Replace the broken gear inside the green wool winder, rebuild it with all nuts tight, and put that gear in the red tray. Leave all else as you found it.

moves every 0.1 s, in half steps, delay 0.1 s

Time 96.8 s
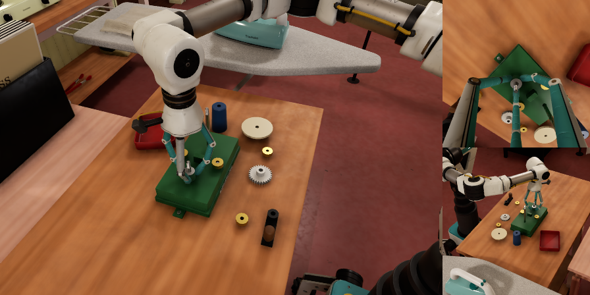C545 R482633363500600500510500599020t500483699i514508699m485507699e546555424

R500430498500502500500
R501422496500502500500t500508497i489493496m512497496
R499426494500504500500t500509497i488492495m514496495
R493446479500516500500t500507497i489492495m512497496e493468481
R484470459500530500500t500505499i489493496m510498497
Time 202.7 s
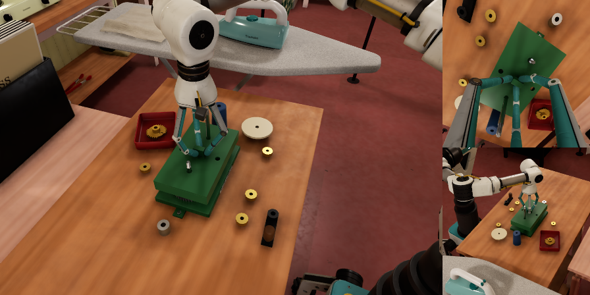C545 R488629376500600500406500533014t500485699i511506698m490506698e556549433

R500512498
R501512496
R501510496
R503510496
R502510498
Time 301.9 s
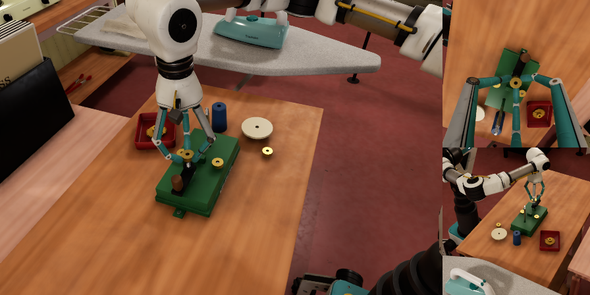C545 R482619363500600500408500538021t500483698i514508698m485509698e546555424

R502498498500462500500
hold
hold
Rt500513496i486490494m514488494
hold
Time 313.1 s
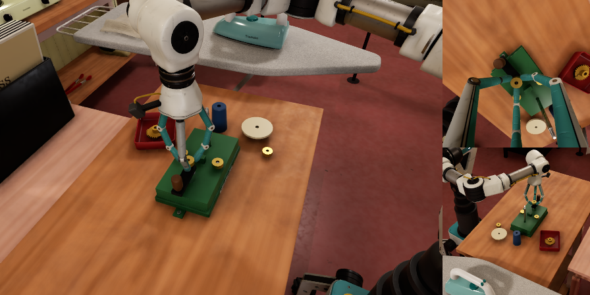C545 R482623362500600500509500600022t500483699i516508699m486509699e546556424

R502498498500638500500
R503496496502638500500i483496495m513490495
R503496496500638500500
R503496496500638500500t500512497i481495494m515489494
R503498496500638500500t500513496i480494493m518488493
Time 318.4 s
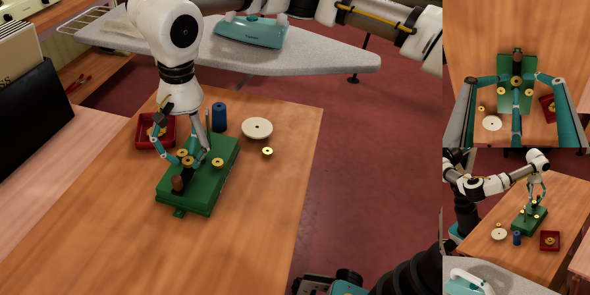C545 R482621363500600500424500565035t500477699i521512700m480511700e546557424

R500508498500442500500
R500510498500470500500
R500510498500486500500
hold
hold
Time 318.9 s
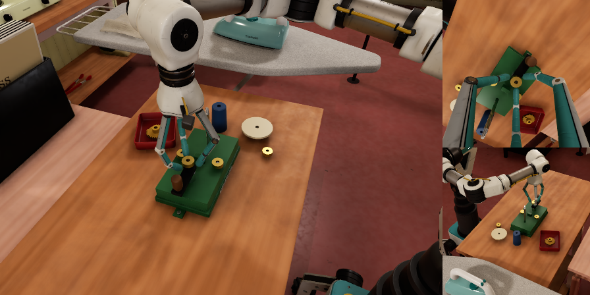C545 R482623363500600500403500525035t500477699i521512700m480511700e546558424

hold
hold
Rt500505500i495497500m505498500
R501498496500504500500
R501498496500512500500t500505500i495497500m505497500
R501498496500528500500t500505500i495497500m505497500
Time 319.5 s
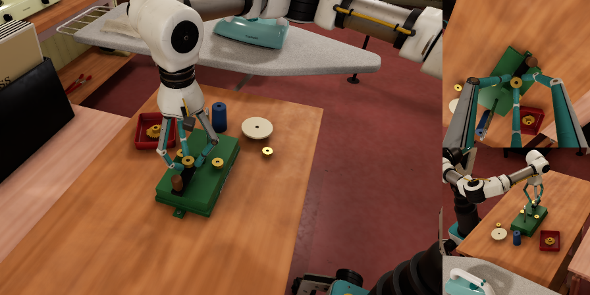C545 R482623363500600500403500525026t500481699i517510700m483510700e546559424

R503498496502564500500t500501500i499499499m501499499
R503498496502600500500t500505498i492496497m508495497e500492500
R501498496500626500500t500510496i485492494m514491494
R500498498500634500500t500511496i484492494m515489494
R500496498500638500500
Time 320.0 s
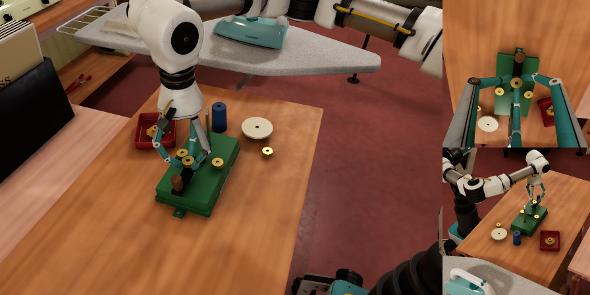C545 R482623362500600500434500575022t500483699i515509699m485510699e546558424

R500496498500638500500
R501496496500638500500
R502498498500638500500
R503498496500638500500e502488500
R503496496502638500500
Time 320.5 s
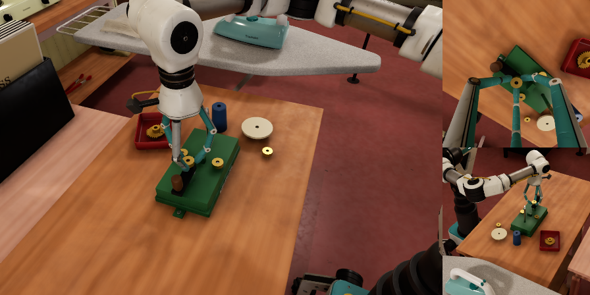C545 R482623363500600500528500596022t500483699i515508699m485509699e546557424

R501496496502638500500
R501496496500638500500
R500496498500638500500
R502496498500638500500
R502498498500638500500
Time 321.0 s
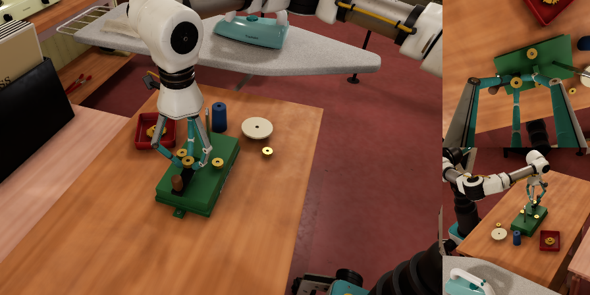C545 R482623363500600500596500528022t500483699i515508699m485509699e546554424

R503498496500638500500
R502498498500638500500
R501496496502638500500
R501496496502638500500
R501496496500638500500e502484498
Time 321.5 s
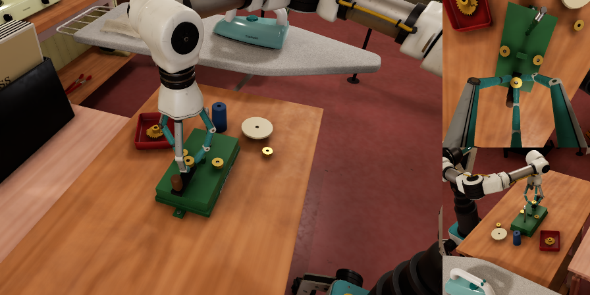C545 R482623363500600500575500434022t500483699i515508699m485509699e546553424

R502496498500638500500i484494495m514491495
R502496498500638500500
R503498496500638500500
R501498496500636500500
R501496496500620500500
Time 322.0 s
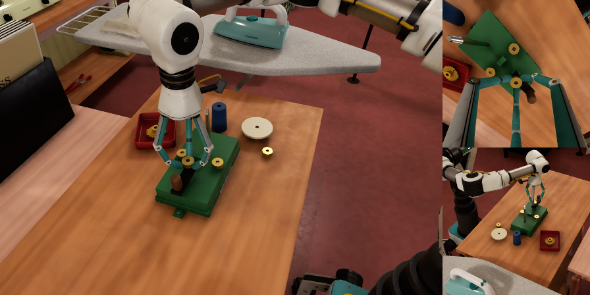C545 R482623363500600500485500401022t500483699i514509699m484509699e547549424

R500496498500596500500
R500496498500560500500
hold
hold
R503496496500502500500
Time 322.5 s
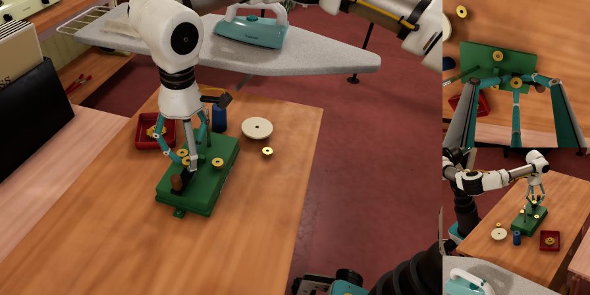C545 R482623363500600500436500423022t500483699i514509699m484509699e547548423

hold
hold
Ri486492495m515491494
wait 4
R500492498t500505499i493496498m508495498
R500490498500498500500t500499500i500500501m500500501
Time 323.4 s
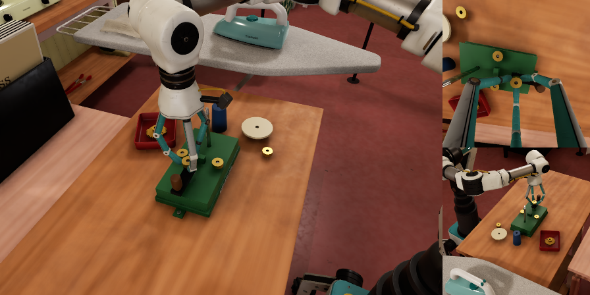C545 R482623362500600500436500423022t500483699i514509699m484509699e547548424

R501484496500490500500i501500500m499500500
R503480496500474500500t500499499i501501499m499501499
R502482498500438500500t500498500i501501499m498501499
R502490498500400500500t500498500i502501500m498501500
R500496498500374500500t500497500i504502500m497502500
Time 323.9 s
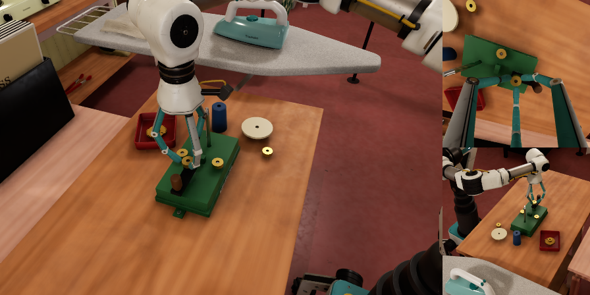C545 R482621362500600500454500411027t500480699i516510699m482510699e547547423

R500498498500364500500t500497500i504502500
R500500498502360500500
R501498496500360500500
R501498496500360500500t500499501e498508500
R501498496500360500500
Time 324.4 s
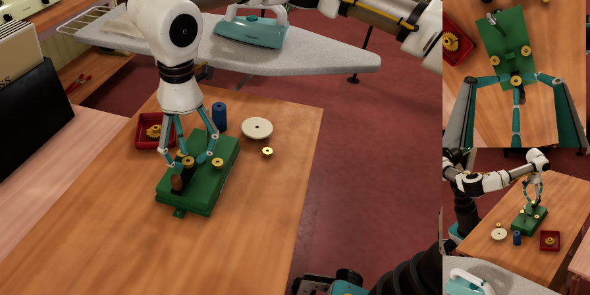C545 R482621362500600500549499413034t500477699i520512699m480512699e547551424

R502498498500360502500
R502498498500360502500
R502498498500360500500
R500498498500360500500
R501498496500360500500
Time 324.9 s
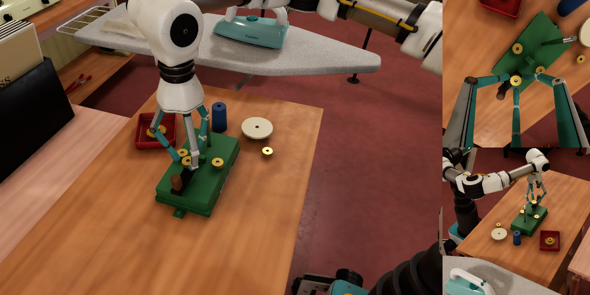C545 R482621363500600500600500496035t500476700i520512699m480512699e546553424

R500498498500360502500
R502498498500360502500
R500498498500360500500
R501498496500360500500
R501498496500360500500e500502500
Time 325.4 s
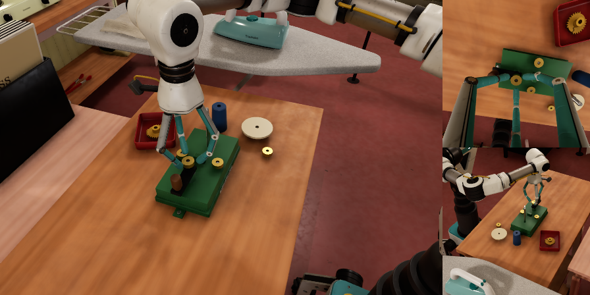C545 R482621363500600500556500583035t500476700i520512699m480512699e546555424

R501498496500360500500
R502496498500360502500
R500498498500360500500
R500498498500358500500
R500498498500358500500
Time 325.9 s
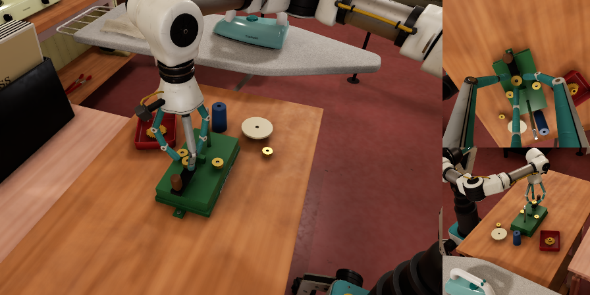C545 R482621363500600500458500591035t500476700i520512699m480512699e546556424

R503498496500364500500
R502502498500392500500
R502506498500424500500
R500510498500458500500
R501510496500478500500
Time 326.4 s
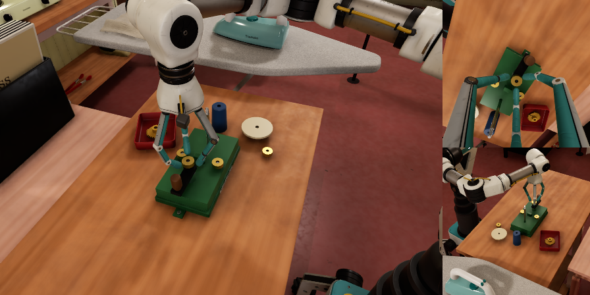C545 R482621363500600500405500532035t500476700i520512699m480512699e546558424

R501508496
hold
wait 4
R500498498
R500500498
hold
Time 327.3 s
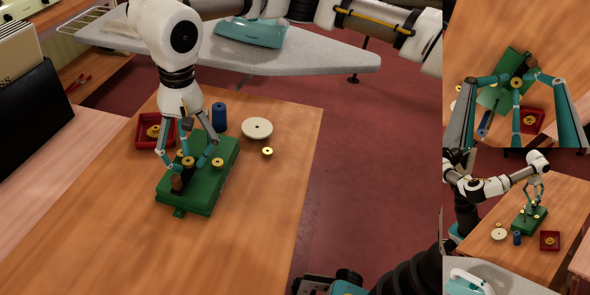C545 R482623362500600500404500527035t500476700i520512699m480512699e545559424

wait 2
Rt500503500i498498500m502499500
R500498498500504500500t500506500i493496500m504498500
R500498498500514500500i496497500
R500498498500530500500t500506500i496498500m504498500
R500498498502564500500t500501500i500500499m504497500
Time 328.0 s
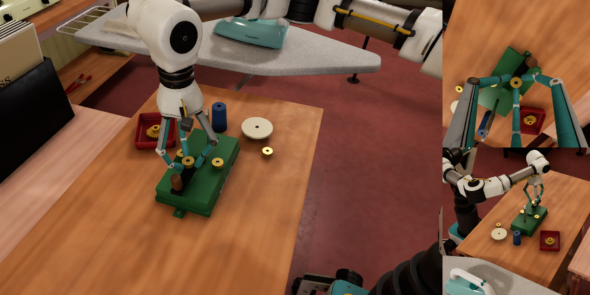C545 R482623362500600500404501529026t500481700i516509700m483510699e545559424

R500498498502598500500i500501500m504497500
R500498498502624500500t500508497i490495497m508495497
R503498496500634500500t500522492i474486490m522486490
R503498496500636502500t500529489i468481485m530480485e505492505
R503496496500636502500t500527489m528480485
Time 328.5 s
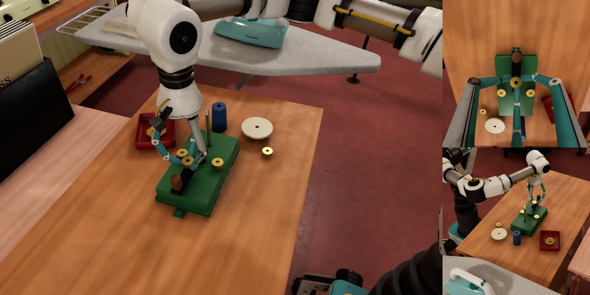C545 R482623363500600500443500583021t500483699i514509699m487510699e545559424

R502496498500636500500t500526490m527479485
R501496496500638500500t500525490i471481486m526479486
R500496498500638500500t500526490i470481485m526478485
R501496496502638500500
R501496496500636500500
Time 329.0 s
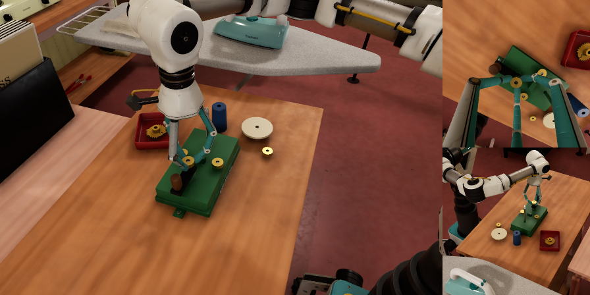C545 R482623363500600500539500592020t500484699i514509699m487510699e546557424

R501496496500636500500i471480485m527477485
R500496498500638500500e502490500
R501496496500638500500t500529488i466477482m531474482
R501496496500638500500t500528489i468478483m529475483
R501496496500636500500t500526490i471480485m526476485
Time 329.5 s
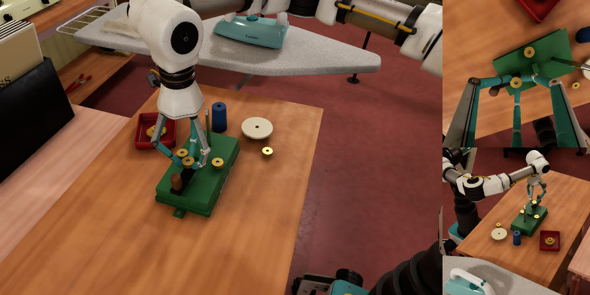C545 R482623363500600500598500517020t500484699i514509699m487510699e546555424

R500496498500636500500t500530488i466477482m530474482
R500496498500638500500t500533486i462475479m534471479
R500496498500638500500t500536484i458473475m538469475
R500496498500634500500i459472475
R500496498500608500500e502488500
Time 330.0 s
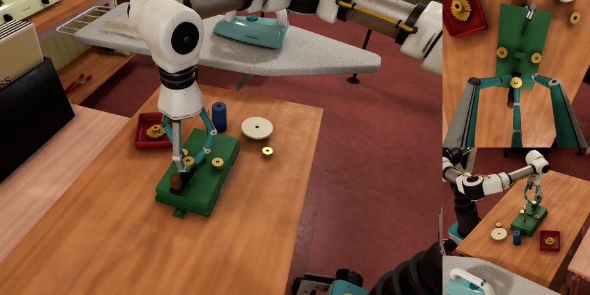C545 R482623363500600500568500427019t500484699i513509699m487510699e546554424

R500496498502580500500m537468475
R500496498500560500500
R500496498500550500500
R500496498500548500500
R500496498500548500500
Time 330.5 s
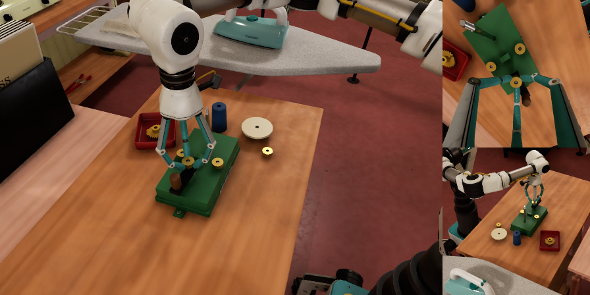C545 R482624362500600500513500401019t500484699i514508699m488510698e547552424

R500496498500548500500
R500496498500548500500m536467476
R500496498500548500500
R502496498500546500500
R502496498500536500500
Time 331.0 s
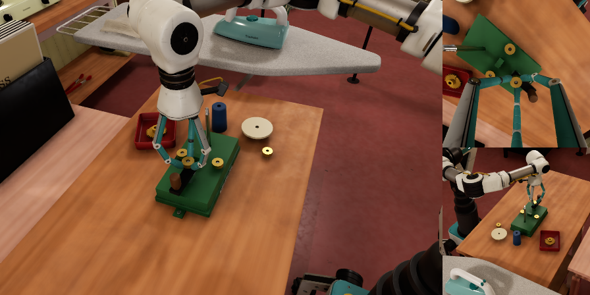C545 R482624362500600500478500402019t500483699i514507699m488510698e547551424

R502496498500526500500i458475475m534466476
R502496498500520500500
R502496498500518500500
R502496498500516500500
R502496498502516500500
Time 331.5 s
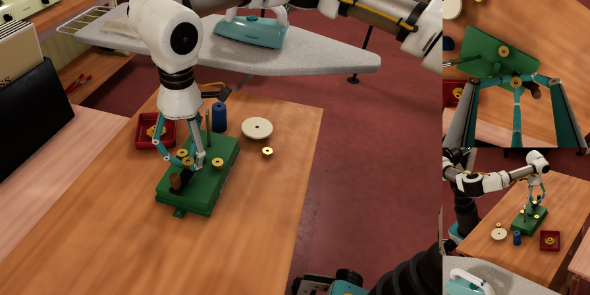C545 R482624362500600499458500409019t500483699i514507699m488510698e547551424

R502496498502516500500i458476476m533465476
R502496498500518500500
R502496498500516500500
R502498498500500500500
Rm532464476
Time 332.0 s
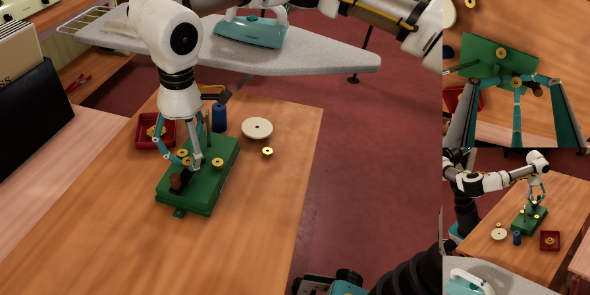C545 R482624362500600500448500414019t500483699i514507699m488510698e547550424

hold
hold
hold
Rt501534485i461477478m533467477
R502496498t500517494i480488492m517485492
Rt500499500i500500501m500500501
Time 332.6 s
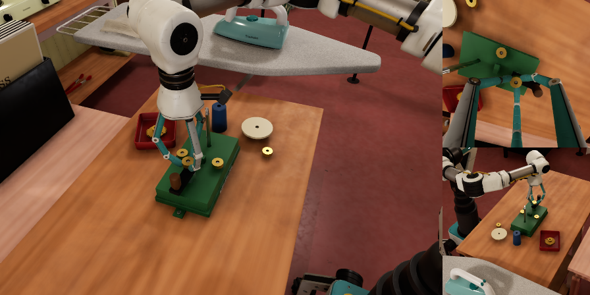C545 R482624362500600500451500413019t500483699i514508699m488510698e547550424

R502492498500500500500i501500500m499500500
R502488498500498500500t500499500i501501500m498500500
R500476498t500498500i501501499m498499499
R502460498500496500500t500497500i502501499m498500499
R508438503502490500500t500491500i508505499m491503499
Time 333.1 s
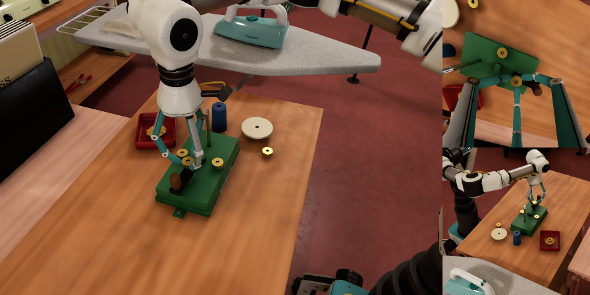C545 R482621363500600500451500413026t500480699i517509699m485511699e547550424

R514424512502480500500t500486500i513508500m486506500
R526418528500470500500t500483501i515509501m483508501
R542424544500460500500t500482500i515509501m484509501
R558438563500456500500t500482500i515509500m484509500
R570454579500454500500t500484500i515509500m485508500
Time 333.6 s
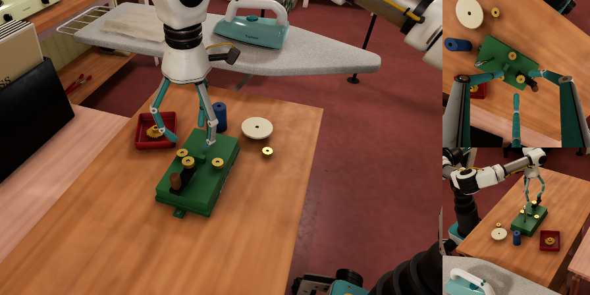C545 R487606368500600500469500405071t500457699i536521700m464521699e551543427

R580474590500454500500
R585492595500454500500
R587512597502454498500m498501500
R585526595502454498500
R582540592502454498500
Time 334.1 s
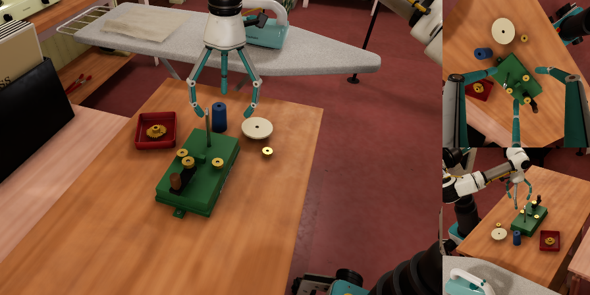C545 R503604388499600500502500400098t500444700i548528700m452528699e569545443

R580552588500454498500e607538558
R575566581500454498500e606544551
R570578575500454500500
R558588563500454500500
R547592551502454500500
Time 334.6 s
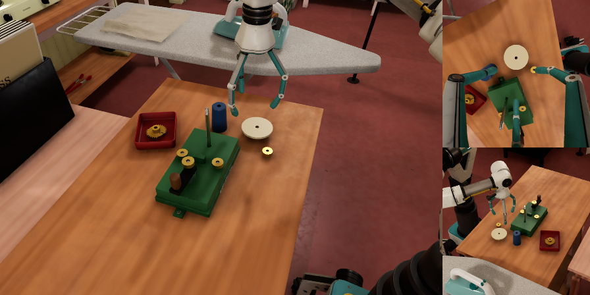C545 R519617407499600500535500406099t500444700i548528700m452528699e591553455

R533588535502456498500
R521576519502458500500
R511558508500470500500
R504540503500482500500
R502520498
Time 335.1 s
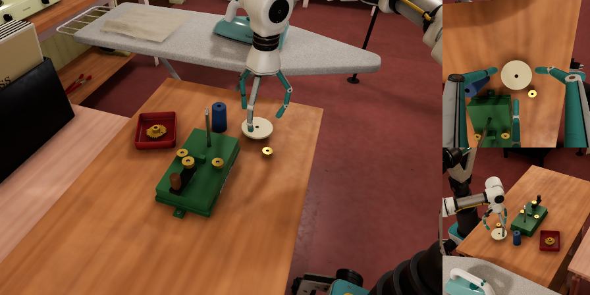C545 R525634413499600500561500420099t500444700i548528700m452528699e602562458

R500508498
hold
hold
R500508498
R500518498
R500526498
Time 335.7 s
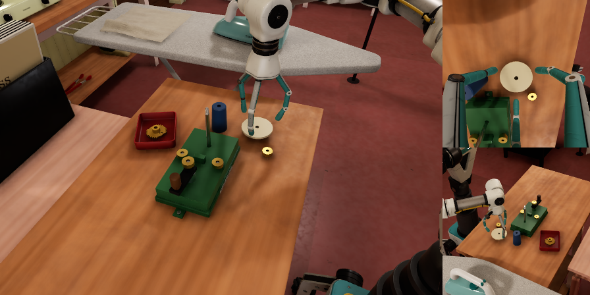C545 R525636413500600500562500422099t500444700i548528700m452528699e602564458

R500526498
R500524498
R501518496
hold
R501502496
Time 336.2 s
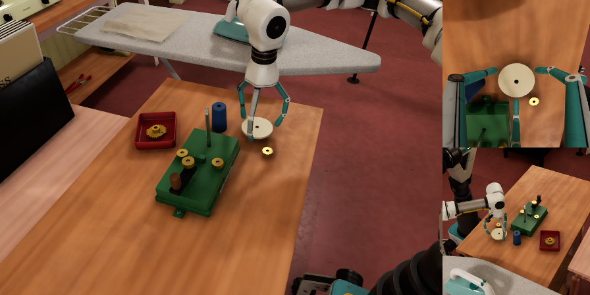C545 R525642413500600500562500422099t500444700i548528700m452528699e602566458

hold
hold
Rt500505500i495497500m505497500
R500498498500498500500t500511500i490494500m510494500
Rt500512500i490494500m511494500
Rt500501500i498499500m502499500
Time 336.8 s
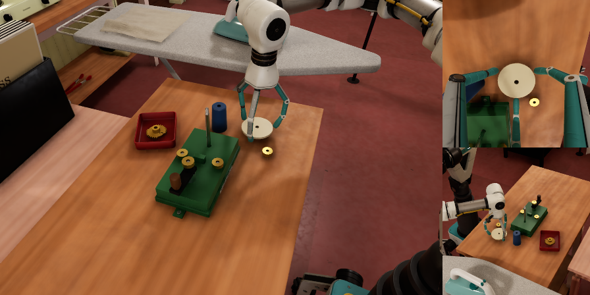C545 R525642413500600500562500422088t500450700i544525700m456525699e602566458

Rt500504499i493496499m507496499
R502494498500498500500t500510498i486492498m514492498
R500482498t500515498i481489497m518490497e504488501
R499462496t500513498
R491434491502488500500m518489497
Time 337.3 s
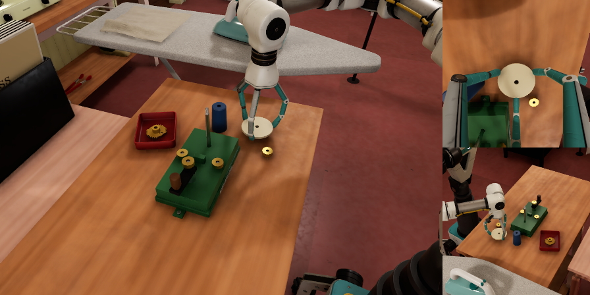C545 R525642413500600499563500423081t500454699i541524699m459524699e602566458

R482410483502476500500
R467390473500464500500t500512499
R454382465500458500500
R445382458500454500500
R438386453500454500500e426448469
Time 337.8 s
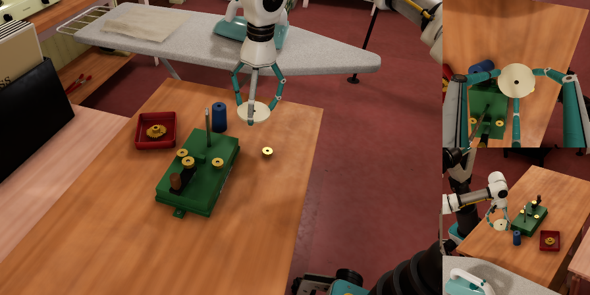C545 R520624410500600500576500435080t500454699i541524699m459523699e596558457

R433392448500454500500
R429396445500454500500
R425406443502454500500
R423416443500454500500
R427438445500454500500
